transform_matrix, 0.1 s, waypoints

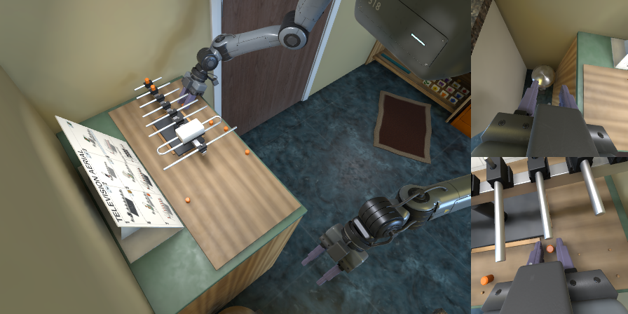R 449 -478 32, 60 13 -79, 22 -98 0, 28. L 371 317 207, 63 11 -77, 17 -99 0, 44. Base. Camera 642 371 967, -25 -48 -84, -91 42 4
right matrix: 0.771 0.219 0.599 0.449 0.173 -0.976 0.135 -0.478 0.613 0.000 -0.790 0.032; gripper: 0.028
left matrix: 0.756 0.169 0.633 0.371 0.130 -0.986 0.109 0.317 0.642 0.000 -0.767 0.207; gripper: 0.044
base: 0.000 0.000 0.000

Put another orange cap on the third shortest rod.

right matrix: 0.773 0.217 0.596 0.449 0.171 -0.976 0.134 -0.479 0.610 -0.002 -0.792 0.033; gripper: 0.000
